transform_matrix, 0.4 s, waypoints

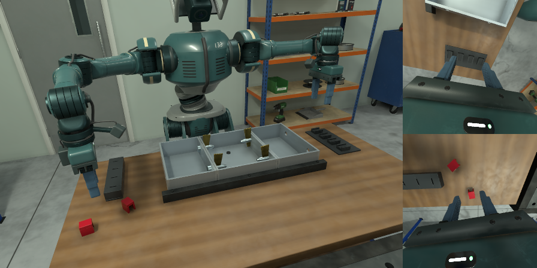R 572 -405 134, -1 0 -100, 98 18 -1, 45. L 371 366 188, 1 -1 -100, -100 0 -1, 60. Base. Camera 1100 -258 489, -87 20 -44, 25 97 -5
right matrix: -0.176 0.984 -0.007 0.572 0.984 0.176 0.004 -0.405 0.005 -0.007 -1.000 0.134; gripper: 0.045
left matrix: 0.001 -1.000 0.009 0.371 -1.000 -0.001 -0.009 0.366 0.009 -0.009 -1.000 0.188; gripper: 0.060
base: 0.000 0.000 0.000

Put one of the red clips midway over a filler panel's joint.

right matrix: -0.178 0.984 -0.006 0.580 0.984 0.178 -0.005 -0.446 -0.004 -0.007 -1.000 0.088
left matrix: 0.002 -1.000 0.002 0.372 -1.000 -0.002 -0.003 0.366 0.003 -0.002 -1.000 0.187
